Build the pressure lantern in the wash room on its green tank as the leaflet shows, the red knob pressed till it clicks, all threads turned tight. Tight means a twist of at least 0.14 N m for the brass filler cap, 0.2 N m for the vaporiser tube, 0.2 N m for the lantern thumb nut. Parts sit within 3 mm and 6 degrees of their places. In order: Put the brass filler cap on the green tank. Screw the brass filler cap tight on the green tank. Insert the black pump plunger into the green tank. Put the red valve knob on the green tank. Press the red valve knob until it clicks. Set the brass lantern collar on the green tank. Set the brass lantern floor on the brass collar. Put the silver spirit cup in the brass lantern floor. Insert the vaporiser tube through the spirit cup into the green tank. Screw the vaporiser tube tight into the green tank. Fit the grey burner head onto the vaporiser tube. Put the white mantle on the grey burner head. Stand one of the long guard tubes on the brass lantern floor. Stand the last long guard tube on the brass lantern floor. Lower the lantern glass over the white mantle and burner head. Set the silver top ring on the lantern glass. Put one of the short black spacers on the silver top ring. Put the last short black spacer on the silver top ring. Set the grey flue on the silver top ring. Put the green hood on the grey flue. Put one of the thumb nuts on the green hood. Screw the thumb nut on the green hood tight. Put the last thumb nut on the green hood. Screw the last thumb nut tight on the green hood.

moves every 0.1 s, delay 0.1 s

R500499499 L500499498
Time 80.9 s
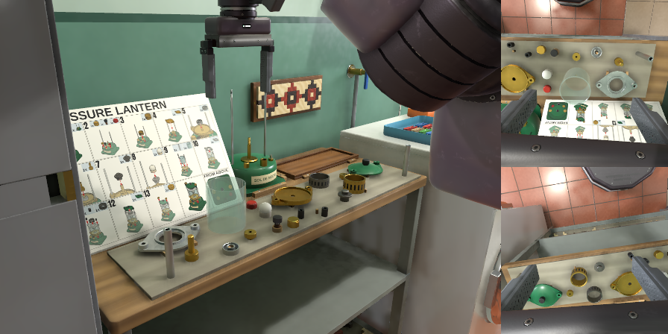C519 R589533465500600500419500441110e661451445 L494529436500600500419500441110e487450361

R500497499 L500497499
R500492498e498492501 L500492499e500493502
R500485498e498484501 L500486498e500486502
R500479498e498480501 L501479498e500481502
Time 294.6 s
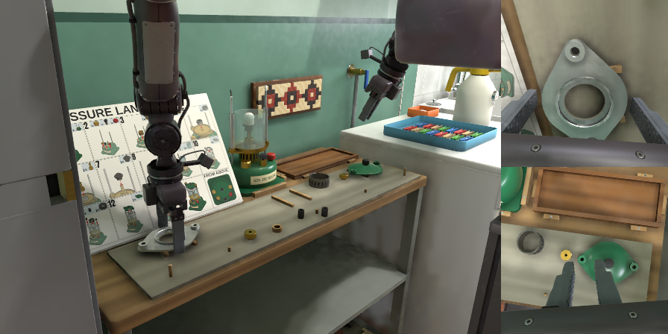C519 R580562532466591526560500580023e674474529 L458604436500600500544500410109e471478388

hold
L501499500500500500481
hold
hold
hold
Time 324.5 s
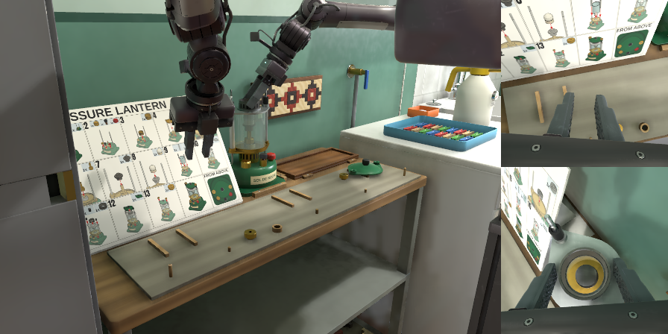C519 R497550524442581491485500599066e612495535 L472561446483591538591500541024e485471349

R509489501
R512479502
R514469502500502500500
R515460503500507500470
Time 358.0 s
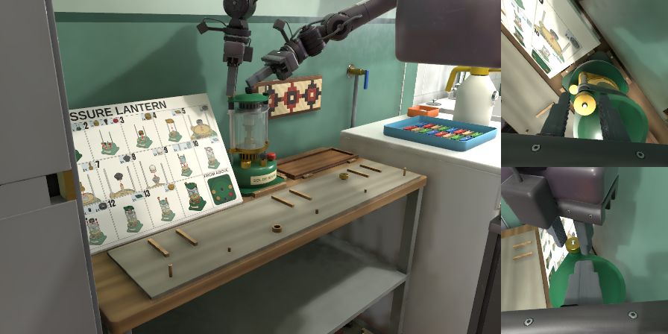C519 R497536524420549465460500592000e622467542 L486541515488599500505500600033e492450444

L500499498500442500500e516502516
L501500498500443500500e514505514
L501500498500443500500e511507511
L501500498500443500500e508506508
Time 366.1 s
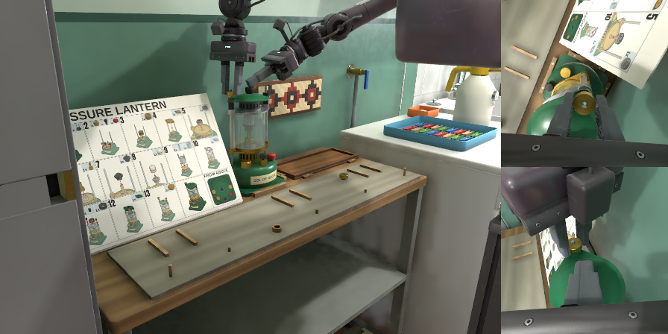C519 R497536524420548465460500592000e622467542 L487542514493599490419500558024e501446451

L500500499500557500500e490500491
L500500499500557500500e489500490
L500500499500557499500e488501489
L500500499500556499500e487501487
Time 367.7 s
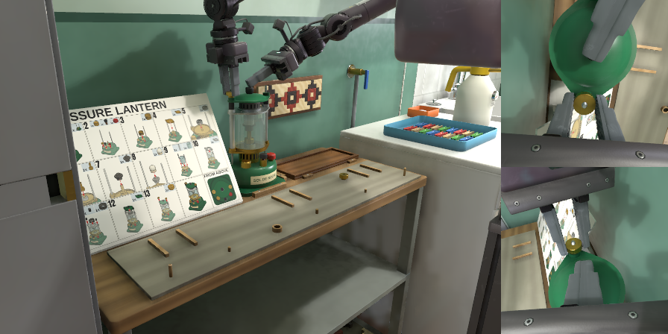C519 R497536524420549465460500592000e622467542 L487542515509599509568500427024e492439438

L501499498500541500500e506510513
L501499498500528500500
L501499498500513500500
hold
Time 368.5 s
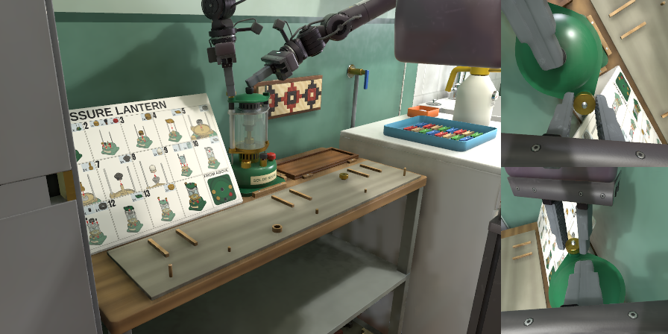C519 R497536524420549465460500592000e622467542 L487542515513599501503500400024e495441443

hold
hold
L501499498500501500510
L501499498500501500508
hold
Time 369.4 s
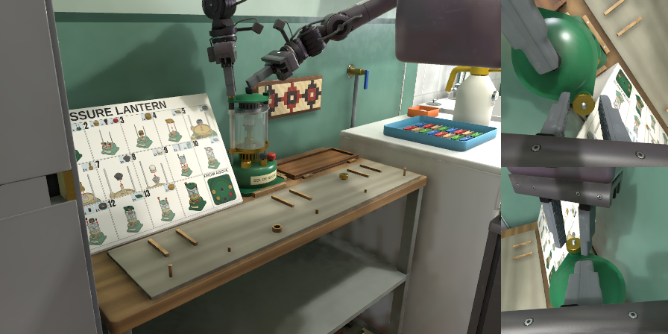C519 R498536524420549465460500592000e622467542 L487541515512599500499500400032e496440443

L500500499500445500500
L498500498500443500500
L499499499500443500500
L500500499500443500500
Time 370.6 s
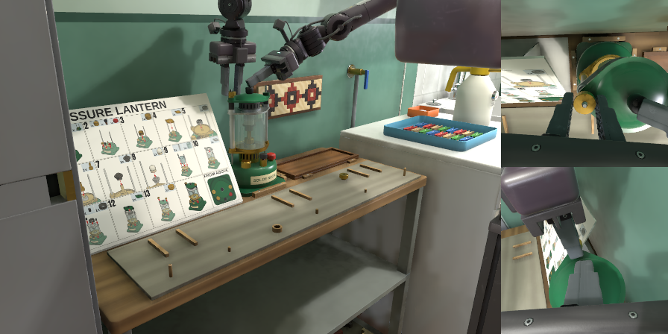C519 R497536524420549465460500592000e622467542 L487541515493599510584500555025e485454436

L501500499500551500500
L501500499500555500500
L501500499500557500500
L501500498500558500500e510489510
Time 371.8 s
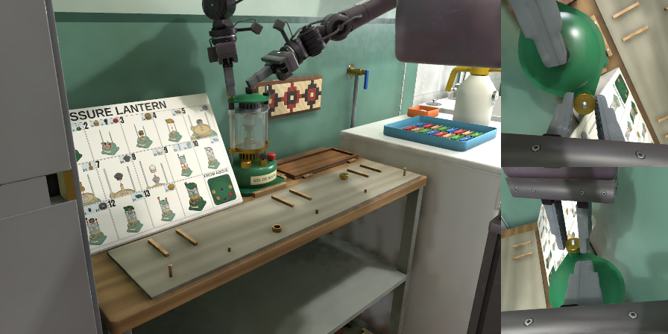C519 R498536524420549465460500592000e622467542 L487542515512599501512500401024e492444442

L500500498500502500500
hold
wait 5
L501500498500509500500
L501500497500515500500
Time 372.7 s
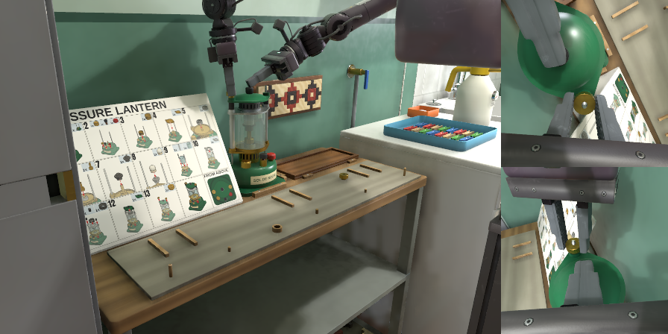C519 R498536524420549465460500592000e622467542 L487542515512599501511500401024e493444442

L501500498500511500500
L501500498
hold
hold
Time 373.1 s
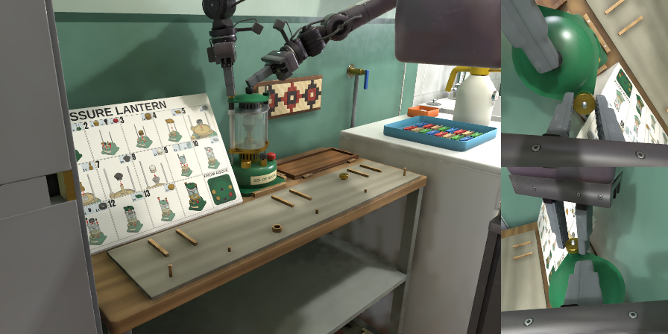C519 R497536524420549465460500592000e622467542 L487542515512599500498500400025e494443443

R502498499 L500500498500501500510
R504492500
R510486503
R519486506 L501500498500501500500
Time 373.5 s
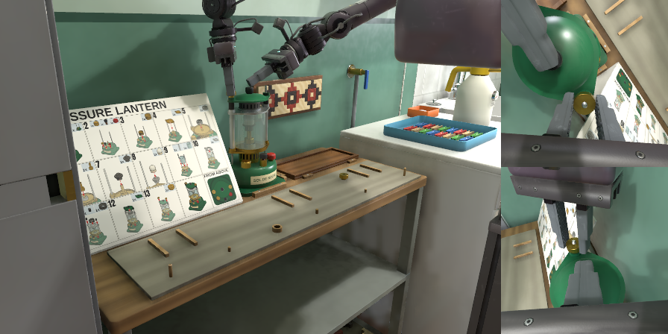C519 R498535524420550465460500592000e623466542 L487542515512599500498500400025e494443443

R528491509501499498500
R535500510503497497500 L501498498
R539520505507493493500 L500491498
R541538499511489488500 L500484498501499499500
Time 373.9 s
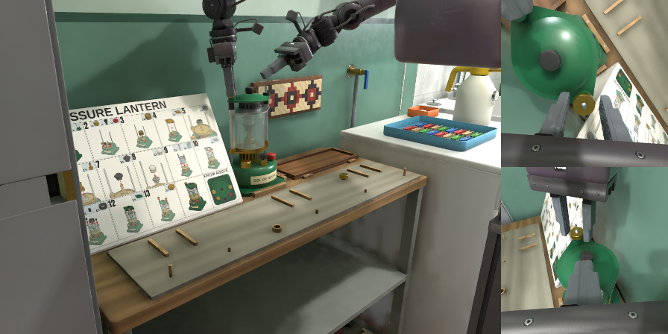C519 R510532528422552465458499591000e634462542 L487542515512599500497500400035e494443443

R541546496513488486500e498500500 L500482496503494494500
R540548496513488485539e497508501 L500485493506488488500
R540549497513487485500e493511501 L501490492509482482500
R540548497514487486500e492511501 L501495491510478479500
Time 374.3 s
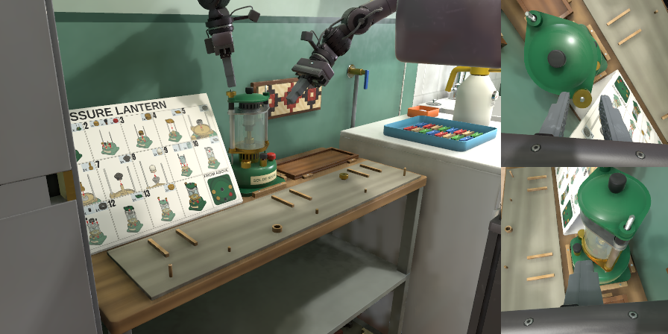C519 R528551528441572464443494582000e636462542 L488535514521598506507505400035e489441436

R542548497514488485500e490510501 L500496491511477478500
R543547498513488485500e489513502 L501495492512477477465
R542546499513487486500e485512501 L500494492511477477500
R542546499513487486500e481512500 L499493492511477477500
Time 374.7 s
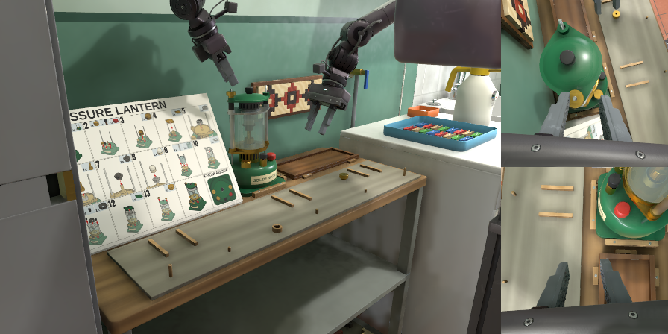C519 R546573527466590472426493567039e634467542 L488533510545583533543512411035e474453413

R540543499512489486500e484517499 L499494492511477478500
R535537500511490488500e483518499 L498493493511478479500
R525527500508493492500 L498495494508483484500
R515516500505496495500e492511498 L498496496505490490500
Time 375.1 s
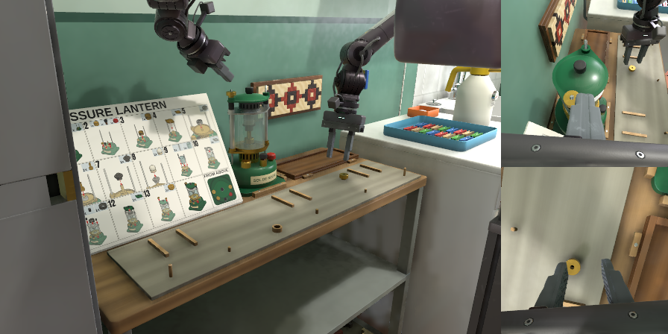C519 R564592527489598485414499552039e628474542 L487530507553558562574504433000e470468390

R508507500503498497500 L500497499503495495500
hold
R502500500
R501499500
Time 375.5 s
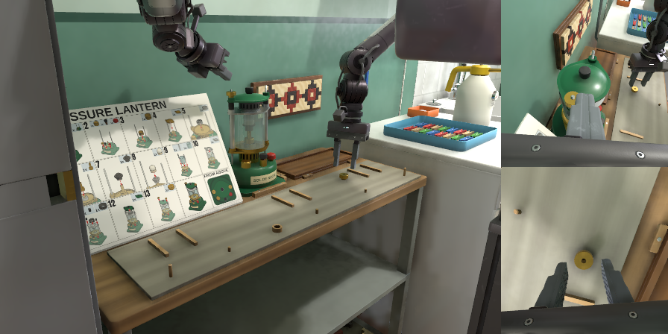C519 R567596527495599490412500548039e626476542 L486529506551550570581500441000e471471385

hold
hold
R501499499 L502499500
L503499500
R501499499
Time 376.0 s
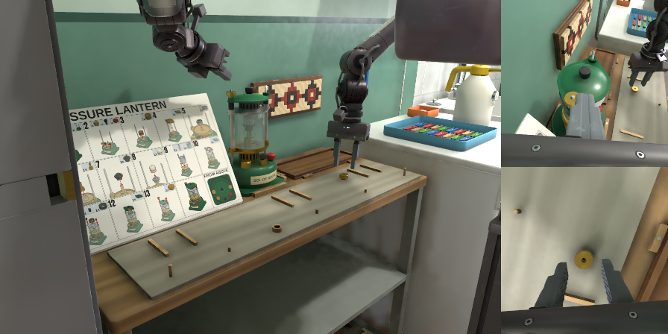C519 R568596527495599490412500548039e626476542 L486529507551550570581500441000e471471385

hold
hold
R501504498
R501509497
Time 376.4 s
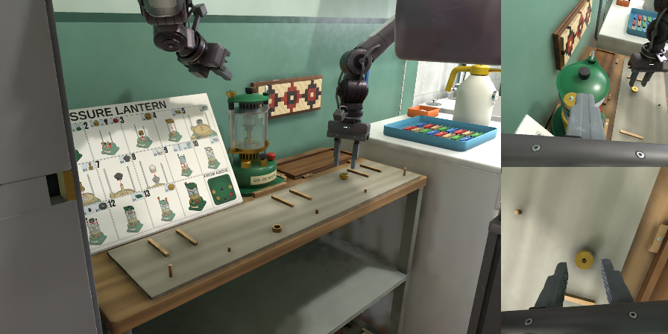C519 R567596527495599490413500548039e626476542 L486529507551550570581500441000e471471385

R500512497
R500512498
R501512499
R501509500
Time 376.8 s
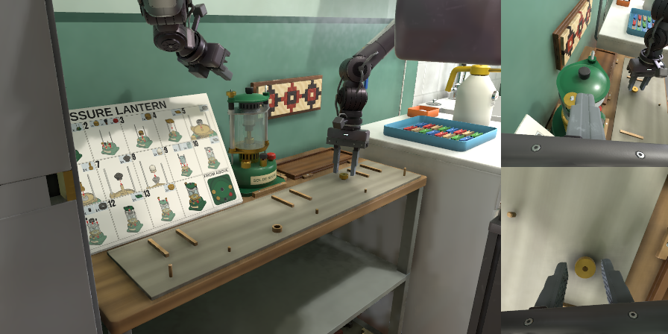C519 R567602526495599489412501548039e624479541 L486529507551550570581500441000e471471385

R501505500500500501500
hold
hold
R501499500500500500479
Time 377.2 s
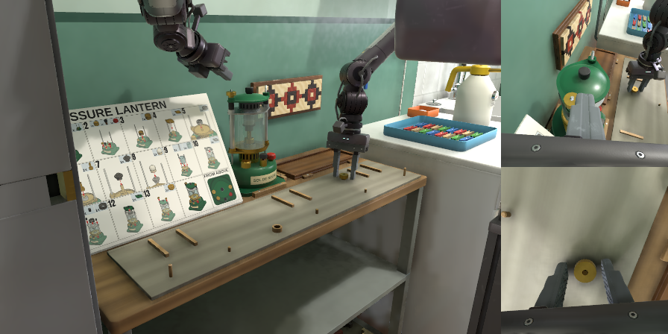C519 R567604526494599489412500548039e624481541 L486529507551550570581500441000e471471385

hold
hold
hold
R501499499
hold
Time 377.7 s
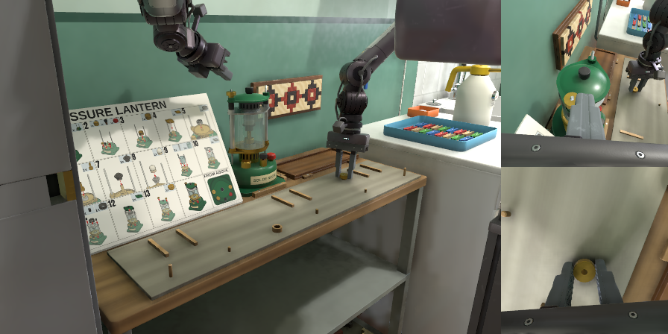C519 R567604526494599489412500548024e624481541 L486529507551550570581500441000e471471385

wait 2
R501491500
R501481500
R501469499500498500500
R500459499500496500500
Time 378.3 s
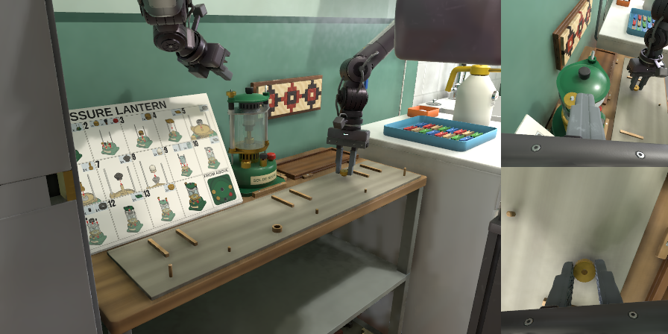C519 R567600526494599489412500548024e625478541 L486529507551550570581500441000e471471385

R496449500500494500500
R490442499500492500500
R477445500500491499500
R463451500499492499500
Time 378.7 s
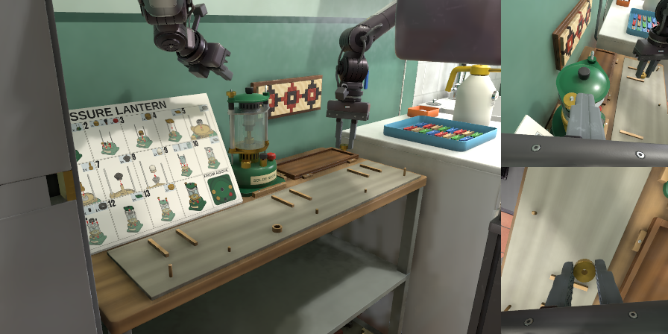C519 R565578526494599489408499540024e630466542 L486529507551550570581500441000e471471385

R455455500499492500500
R453457500500491500500e461477491
R454458500500491500500
R455458500500492500500
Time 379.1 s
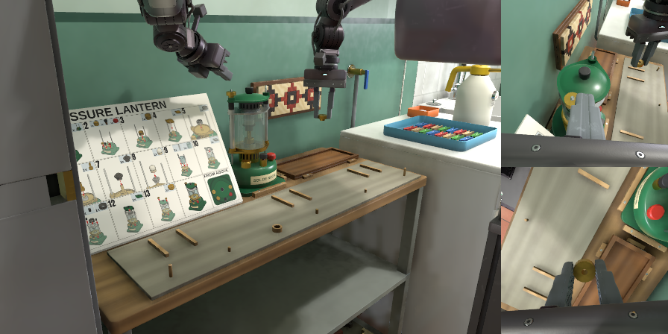C519 R546558527497599488404500528024e616456540 L486529507551550570581500441000e471471385

R455458501500492500500
R455460504501492500500
R456469513500492501500e454485471
R460479522500492501500e453489466
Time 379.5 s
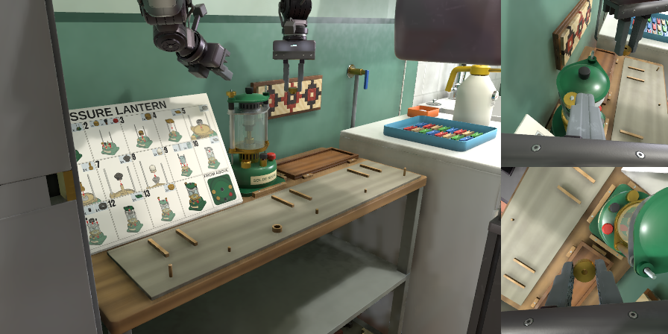C519 R526539528499599488401501515024e598447532 L486529506551550570581500441000e471471385

R472488522501494501500
R485494517501496501500
R496498509
hold
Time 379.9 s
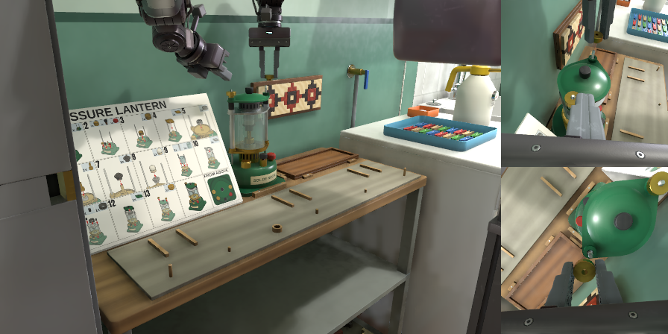C519 R512533536500599488400500506024e584445521 L486529506551550570581500441000e471471385

R503500500
R502500499
hold
R500502495
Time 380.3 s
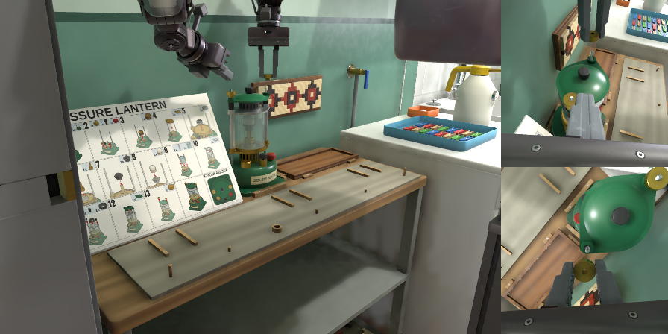C519 R512533537499599488400500506024e583445520 L486529507551550570581500441000e471471384

R500503492
R500503491
R500502492
R500503495
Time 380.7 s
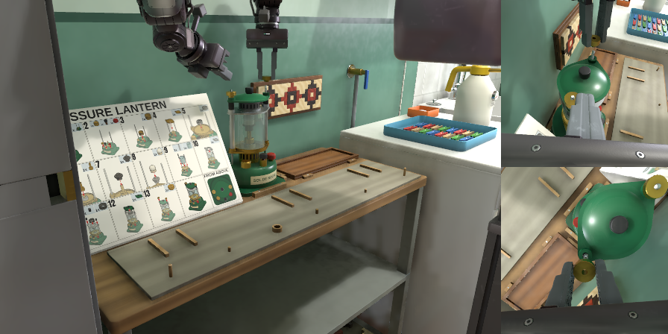C519 R510535534499599488400500506024e583445520 L486529506551550570581500441000e471471384

R501504498 L502499500
R502505500
R503506500
R503507499
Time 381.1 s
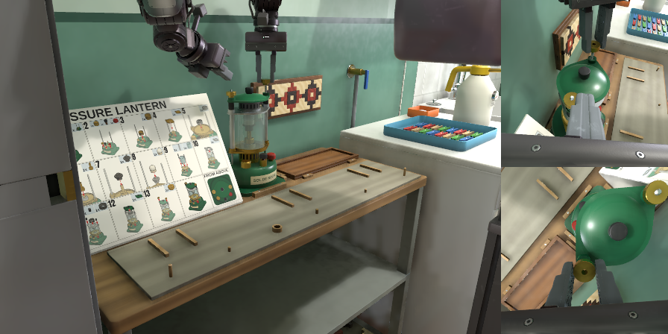C519 R510537533499599488400500506024e582447520 L486529507551550570581500441000e471471385

R503509499
R502508500
R502506500
hold
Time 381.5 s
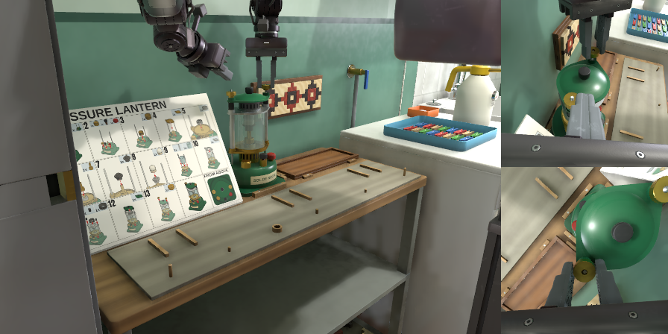C519 R510540533499599488400500506024e582449520 L486529507551550570581500441000e471471385

R502501499
hold
hold
R502501499500522500500 L505500505
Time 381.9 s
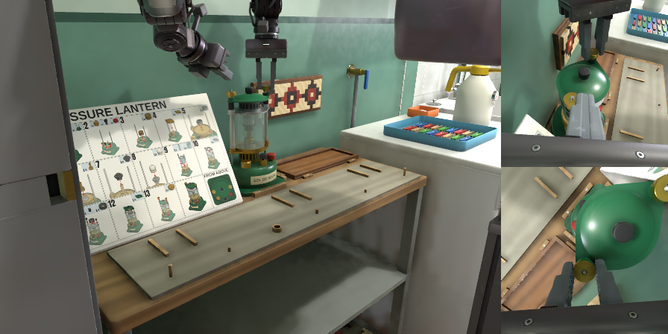C519 R510541533500599488400500506024e582449520 L486529507551550570581500441000e471471385

R501500499500545500500 L509502511
R501500499499555500500 L514503518
R501500500499557500500 L518503523
R502500500500557500500 L519504524
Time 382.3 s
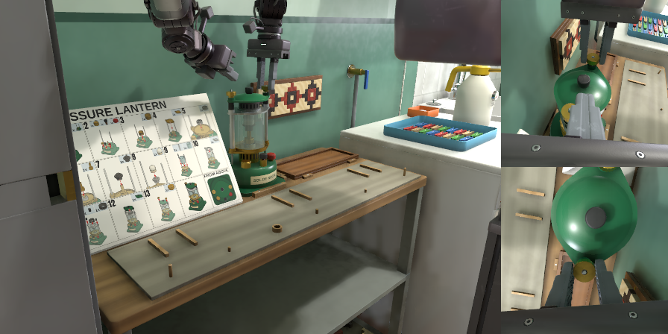C519 R510541533492599491425500566024e586452525 L490530513551550570581500441000e471472389

R502500500500557500500 L518504523
R502500500500557500500 L516505521
R502500500500557500500 L514506518
R502500500500557500500e494500496 L510506511
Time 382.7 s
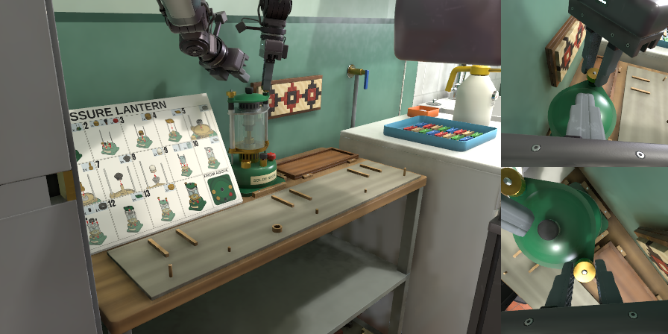C519 R510541534488599500502500600024e591458530 L498533523551550570581500441000e471474398

R502500499500556500500e490487491 L505507505
R502500499500556500500e485485487 L502508501
R502500499500556500500e483489485 L502507500
R502500499500557500500e482493484 L502504499
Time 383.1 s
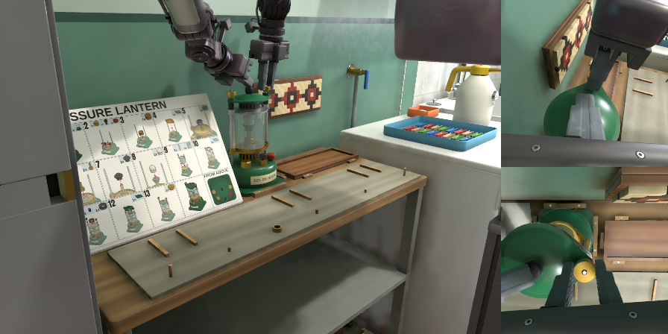C519 R510541534492599510578500563024e588454527 L499536525551550570581500441000e471476402

R503500499500557500500e480495482
R503500499500557500500e479497481
R503500499500558500500e479499480
R503500499499558500500e480503481
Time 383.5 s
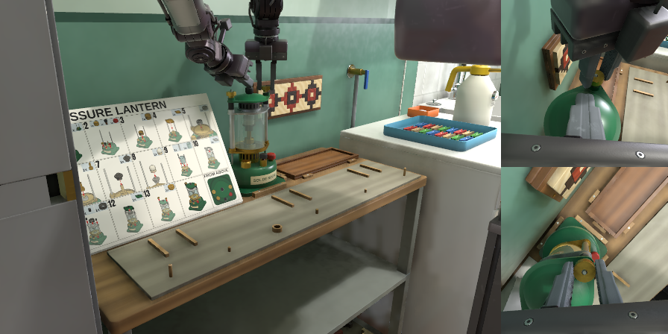C519 R510541534502599513598501481024e581451521 L499536525551549570581500441000e471476402

R503500499500557500500e480507481
R502500499500557500500e482509482
R502500499500557500500e484511484
R502500499500557500500e487508486
